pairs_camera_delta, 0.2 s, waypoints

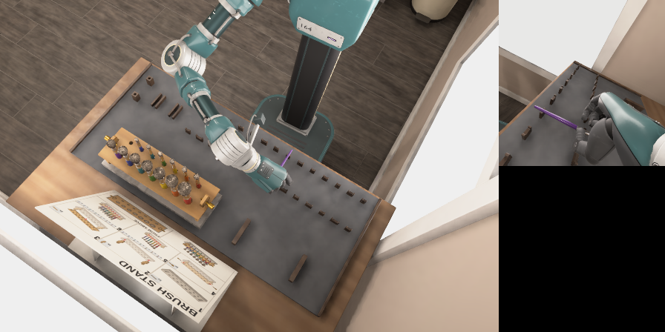R 74 30 1118, 12 20 97, 84 50 -21, 8, tips 17 31 106, 18 63 108, 7 44 74, -9 40 66, -21 39 60. Base. Camera 1083, 6 -38 -92

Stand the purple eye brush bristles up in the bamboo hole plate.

position x=+7 y=-4 z=+17 rotation rx=-0.1 ry=+0.4 rz=-0.1 grip=-1 thumb thumb_x=+0 thumb_y=+0 thumb_z=+0 index index_x=+0 index_y=+0 index_z=+0 middle middle_x=+0 middle_y=+0 middle_z=+0 ring ring_x=+0 ring_y=+0 ring_z=+0 little little_x=+0 little_y=+0 little_z=+0 | base forward=+0 left=+0 turn_left=+0.0
